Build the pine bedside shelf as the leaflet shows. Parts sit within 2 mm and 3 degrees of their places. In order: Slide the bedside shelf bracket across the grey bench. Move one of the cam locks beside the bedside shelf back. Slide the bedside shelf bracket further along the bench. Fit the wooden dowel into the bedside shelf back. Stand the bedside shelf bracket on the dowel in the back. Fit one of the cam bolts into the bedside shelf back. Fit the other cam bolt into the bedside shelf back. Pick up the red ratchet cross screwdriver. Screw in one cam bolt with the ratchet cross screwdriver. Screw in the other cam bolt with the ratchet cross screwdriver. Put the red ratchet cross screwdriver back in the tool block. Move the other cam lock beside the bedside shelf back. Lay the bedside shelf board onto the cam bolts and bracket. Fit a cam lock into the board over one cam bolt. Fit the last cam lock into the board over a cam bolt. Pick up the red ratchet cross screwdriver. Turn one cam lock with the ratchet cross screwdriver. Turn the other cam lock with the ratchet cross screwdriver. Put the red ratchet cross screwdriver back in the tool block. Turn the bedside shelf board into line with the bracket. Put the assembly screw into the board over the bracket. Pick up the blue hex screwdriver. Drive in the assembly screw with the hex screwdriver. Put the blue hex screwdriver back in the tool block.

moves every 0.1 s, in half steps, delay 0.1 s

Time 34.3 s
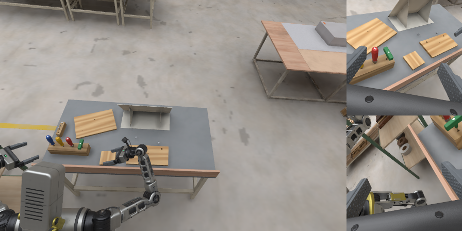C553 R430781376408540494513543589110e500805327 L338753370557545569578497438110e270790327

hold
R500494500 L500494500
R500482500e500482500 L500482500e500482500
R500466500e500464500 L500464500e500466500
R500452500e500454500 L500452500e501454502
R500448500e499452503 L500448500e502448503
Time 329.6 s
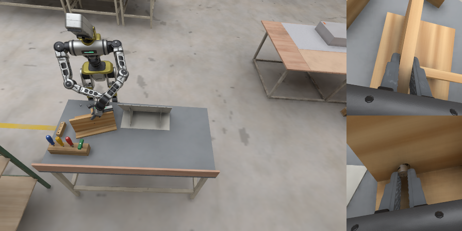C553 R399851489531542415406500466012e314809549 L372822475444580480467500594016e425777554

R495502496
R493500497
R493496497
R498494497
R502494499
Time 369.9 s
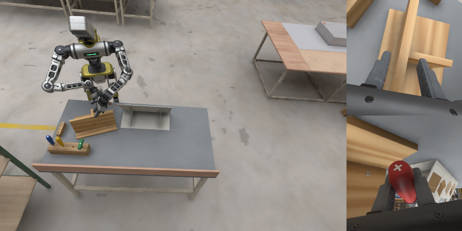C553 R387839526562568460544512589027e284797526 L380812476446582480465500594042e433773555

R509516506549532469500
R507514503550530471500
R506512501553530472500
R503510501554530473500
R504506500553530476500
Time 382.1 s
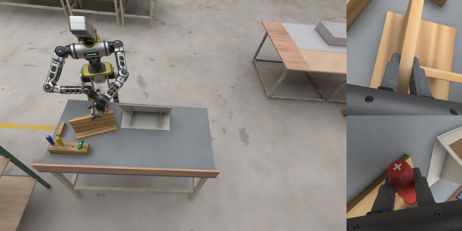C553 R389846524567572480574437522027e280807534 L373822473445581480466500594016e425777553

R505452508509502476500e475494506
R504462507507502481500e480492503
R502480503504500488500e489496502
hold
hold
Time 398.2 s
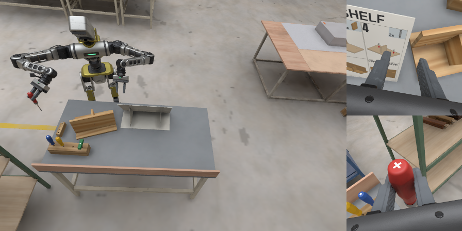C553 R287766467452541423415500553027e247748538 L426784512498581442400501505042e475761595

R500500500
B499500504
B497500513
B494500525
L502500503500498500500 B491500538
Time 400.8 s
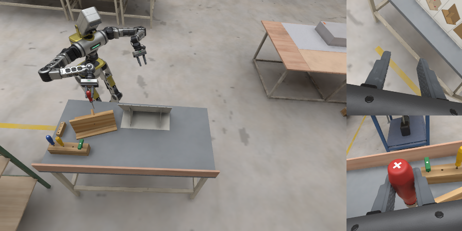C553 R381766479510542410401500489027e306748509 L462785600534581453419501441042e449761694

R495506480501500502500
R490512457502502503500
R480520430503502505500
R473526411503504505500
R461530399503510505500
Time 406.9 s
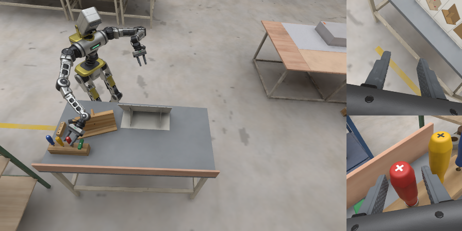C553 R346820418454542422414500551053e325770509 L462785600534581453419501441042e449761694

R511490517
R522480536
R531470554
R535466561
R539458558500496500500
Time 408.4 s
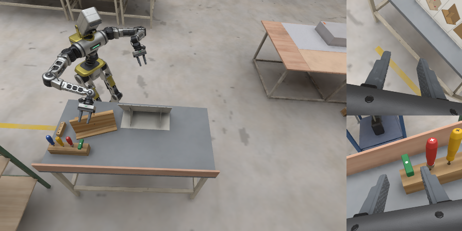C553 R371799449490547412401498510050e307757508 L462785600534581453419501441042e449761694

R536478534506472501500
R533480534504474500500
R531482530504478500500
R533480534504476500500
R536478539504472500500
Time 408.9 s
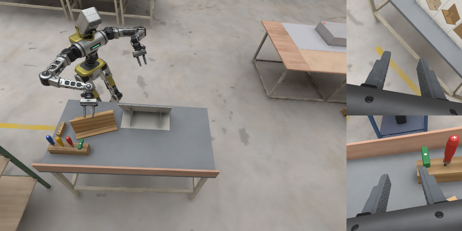C553 R380794458510550414401497487045e303756509 L462785600534581453419501441042e449761694

R532478537503474501497e488488503
R529482531503476501500
R532482532504474500500
R536478539504472500500
R533478538504474500500
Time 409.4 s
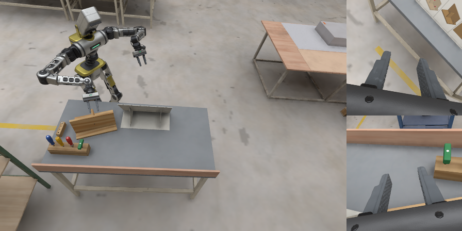C553 R388789468530553421407497463042e300754509 L462785600534581453419501441042e449761695

R530482533504476500500
R536478539504472500500
R541474547506468501500
R538474547506468501500
R530478538503474501500
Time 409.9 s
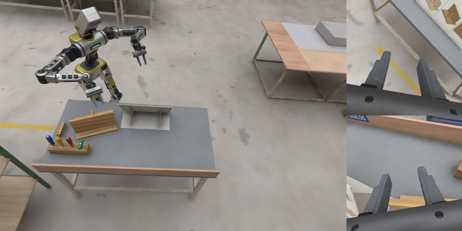C553 R398782479549556434420499440042e299753510 L462785600534581453419501441042e449761695

R517488520502486499500
R507496507
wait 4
R499502498
hold
hold
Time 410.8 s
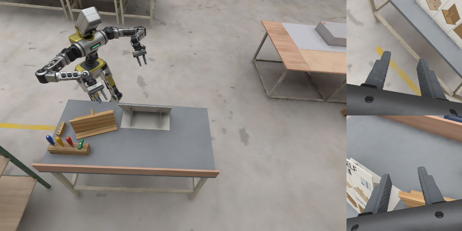C553 R402779484557557441428500431042e299752510 L462785600534581453419501441042e449761695

hold
B499500502
B498500508
B495500516
B492500525
R501500502 L499500503 B489500534
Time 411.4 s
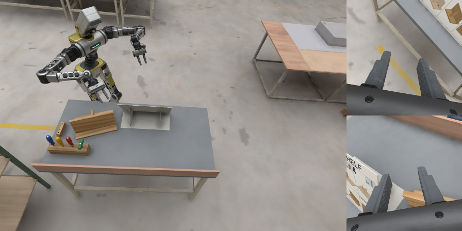C553 R406780487559557443430500428042e301752509 L462785605536582455421501439042e447761698

R501500502500498500500 B486499542
L501500502 B484499550
B482499557
R501498502 B480499563
L499500503 B478499568
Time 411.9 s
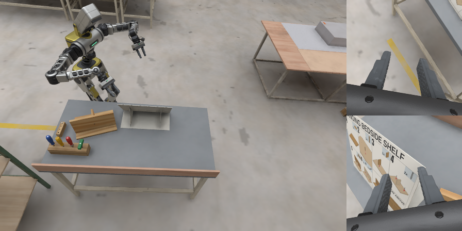C553 R424780506569557455445500417042e315752509 L458785633544581462433501425042e428761719

B477499572
R501500502 B475498576
B474498579
B474498581
B474498582
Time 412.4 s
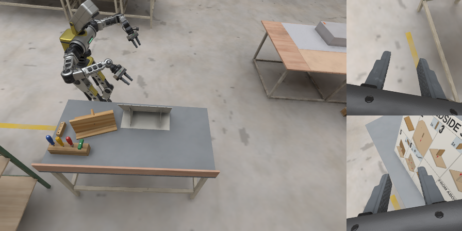C553 R445780542578557476471500404042e340752514 L442785673553581475457501410042e390761747

B474498582
B474498582
B475498580
B476498576
B477498572
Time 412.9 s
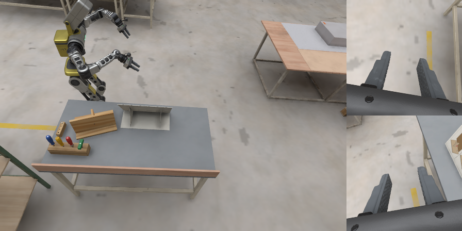C553 R456780586582557501501500400042e364752527 L413785709558581492486500401042e340761764

B478499568
R499500498 B480499563
B482499556
L502500499 B484499549
R501500497 B486500542
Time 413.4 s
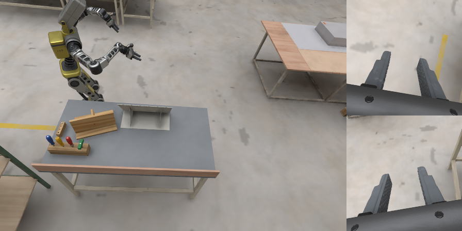C553 R454780620579557520524500403042e379752542 L383785730558581506510500401042e298761766

L502500499 B489500534
B492500526
B495500517
R501502497 L503500498 B498500508
R501500497 B497500502
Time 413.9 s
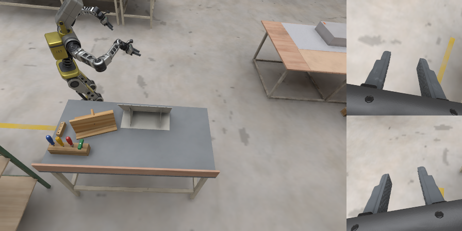C553 R451780635577557528534500406042e385752550 L369785737557581512520501402042e278761763

B491500500
B482500500
B473500500
L497498499 B465500500
B458500500
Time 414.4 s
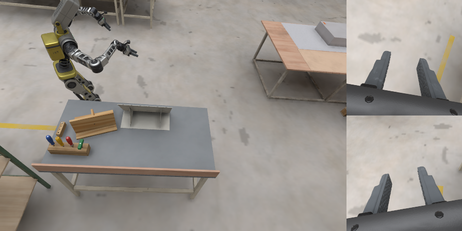C553 R444780630577557528534500406042e379752547 L362785732557582512520501402042e272761760

B452500501
B446500501
B441500501
B437500501
B433500501
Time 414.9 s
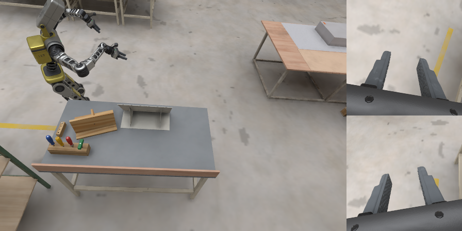C553 R419780615577557529535500406042e357752533 L338785717557582512521501402042e249761745

B431500500
B429500500
B429500501
B430499501
B432499501
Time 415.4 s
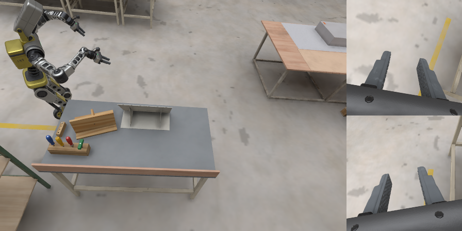C553 R387779595577557529535500406042e325753513 L305785697557581513521501402042e217761725

B434500501
B438500501
B443500501
B448500501
B454500500
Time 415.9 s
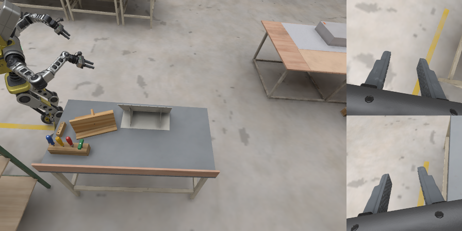C553 R359779577577557529535500406042e296752494 L276784679557581513521501402042e187761706

B461500500
B469500500
B476500500
B485500500
B493500500
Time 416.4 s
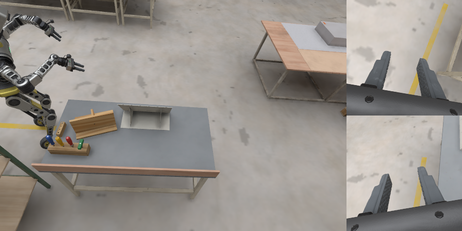C553 R343779568577557529535500406042e279753484 L261784669557581513521501402042e170761696

hold
hold
hold
hold
hold
B502500496
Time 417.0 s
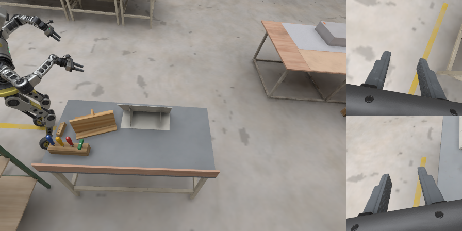C553 R343780567577557529535500406042e278752483 L261785669557581513521501402042e169761695

B505500487
B509500476
R501502497 B513500466
L502500499 B518499456
B521499447
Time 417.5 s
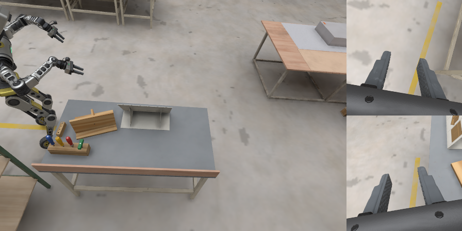C553 R346779556579557523528500404042e275753478 L272784664557581508513501401042e180761697

R503502498 L503500498 B524499440
R501500497 B527498433
B529498428
B530498424
B531498421
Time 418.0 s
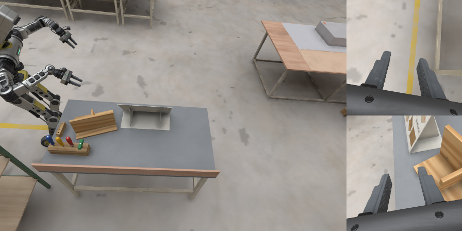C553 R351780521582557503503500400042e264753464 L306785644558582494489501401042e223761699

L500500500 B532497420
B531497421
B530498423
B529498426
B528498430
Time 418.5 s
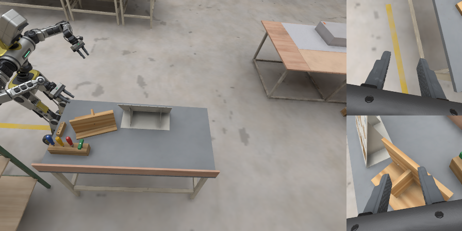C553 R345780479579557479474501403042e245753450 L339785610553582477460501408042e275761686

B525499437
B522499444
B518499453
B515499462
R501500502 L498500501 B511500472
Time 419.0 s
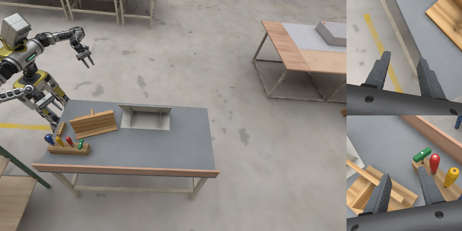C553 R334780451573557463454501411042e228753444 L355785580547582467441501419042e311761667

B507500482
R502498503 L500500504
hold
hold
hold
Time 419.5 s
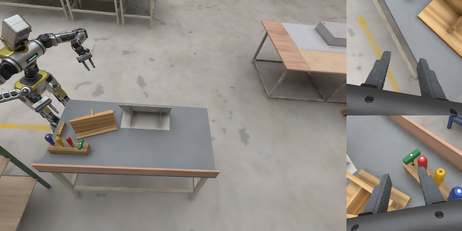C553 R331779446571557459450500413042e224753443 L357785574546581464438501422042e319761661

L500500500
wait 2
R517504504500492493500
R539506509500482486500
R560510512502472477500
R576512516504464472500
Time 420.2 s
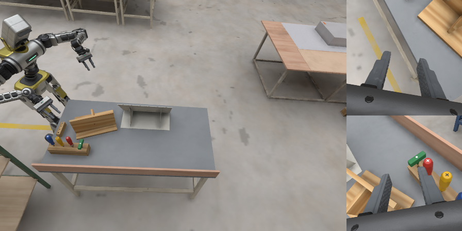C553 R335780447576554464456503410042e225753443 L357785574546581464438501422042e319761661

R591514521508456467500
R596514525510452468500
R576510521510460475500
R554506516508470483500
R546504516507476489500
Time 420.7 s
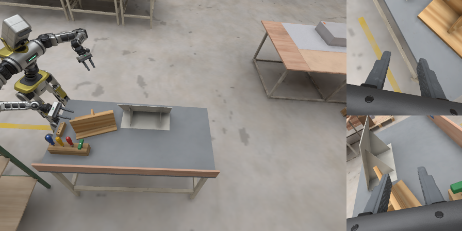C553 R357784453595532500494517402042e233757443 L358785574546582464438501422042e319761661

R543502513506480491500e561434523
R540504511504480495500e569430532
R536508513503478501500e570446537
R531516516501478509500e565466537
R525526522496480517500e557478535
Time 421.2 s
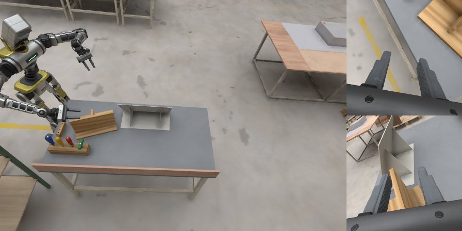C553 R368785456594526521516522404042e250742450 L357785574546581464438501422042e319761661

R521538530488480526500e552486534
R515550535482482535500e549492533
R504564537474484545500e547494534
R495570538467486546500e545494535
R493568535467488542500e545496538
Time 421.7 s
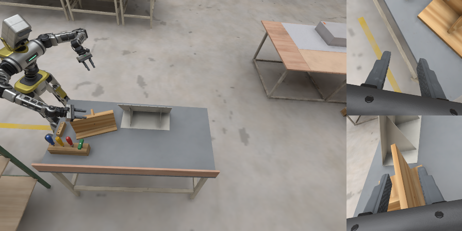C553 R372796465578554532528515405042e264739460 L357785574546582465438501422042e319761661

R490562530469490538500e542500537
R490550522476492529500e533502531
R492534514482494521500e525502525
R497518507490498511500e514502515
R499506503
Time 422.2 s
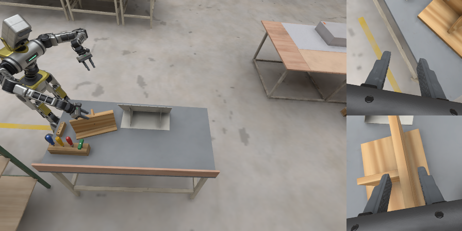C553 R370811472555581521534501406042e274739469 L357785574546581464438501422042e319761661

hold
hold
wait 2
R500498500
hold
hold
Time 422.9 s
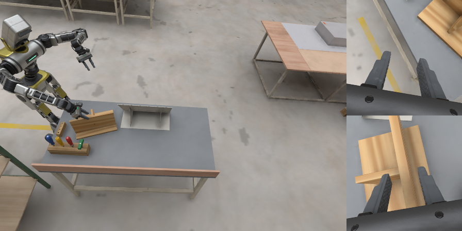C553 R370812472554582519534500406042e274739469 L357785574546581464438501422042e319761661

hold
R509514504500498500500
R519528507e515536502
R522536510e521546503
R523534507500500500500e519546507
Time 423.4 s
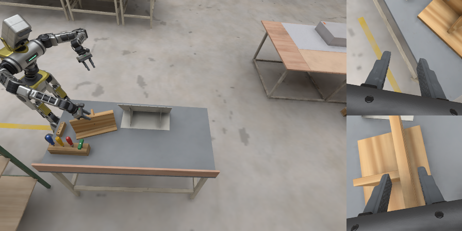C553 R373815473554582520535500406042e276742470 L357785574546581464438501422042e319761661

R521530508e518542510
R519526507e515538509
R510516505e507524503
Re502510499
hold
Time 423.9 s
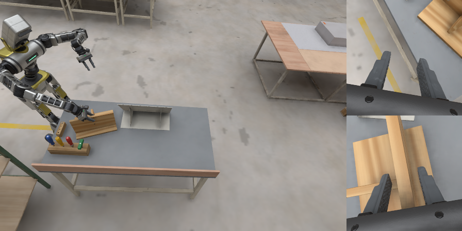C553 R377822475554582520535500406042e280753472 L357785574546581464438501422042e319761661

hold
hold
R499500498500500500460
R500500500500500500460
R500500500500500500461
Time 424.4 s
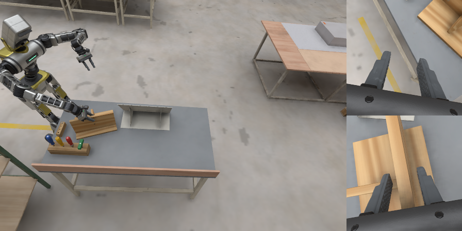C553 R377822475554582520535500406023e280753471 L357785574546581464438501422042e319761661

hold
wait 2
R500480500
R500464500500502500500
R496454500500512500500e486468490
R489458505502524499500e479460485
